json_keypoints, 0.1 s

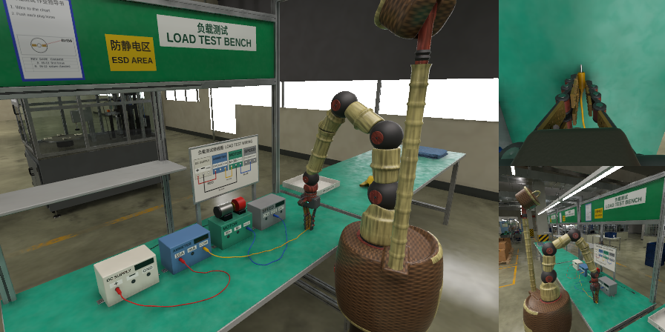R 385 -218 20, 0 -4 -100, -95 30 -2, 11. Base. Camera 1 1168 785, 45 -85 -29, -89 -46 -3
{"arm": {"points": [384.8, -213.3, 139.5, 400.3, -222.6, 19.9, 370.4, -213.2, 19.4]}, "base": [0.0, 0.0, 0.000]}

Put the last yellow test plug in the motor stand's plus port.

{"arm": {"points": [383.5, -212.1, 136.4, 392.5, -219.9, 16.5, 373.0, -213.7, 16.4]}, "base": [0.0, -0.1, 0.000]}
